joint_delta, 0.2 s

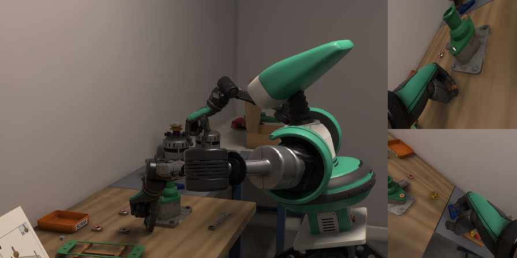R joints 121 72 -80 129 -99 87 -123, 465 -214 205, -1 1 -100, 100 1 -1, 14, tips 15 26 124, 15 67 125, 6 44 74, -10 40 66, -21 39 60. L joints 124 64 -119 122 82 -40 15, 494 144 18, 1 1 -100, -70 71 0, 2, tips 15 -35 124, 16 -59 125, 6 -45 62, -10 -43 56, -22 -42 51. Torso joints 164. Base. Camera -102 1554 575, 31 -94 -17, -95 -31 1

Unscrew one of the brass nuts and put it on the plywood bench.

R500500500500500500500501t500500500i500500500m500500499r500500500l500500500 L494498498498493505503498t501492497i501509497m500500500r500500500l500500500 B500500500
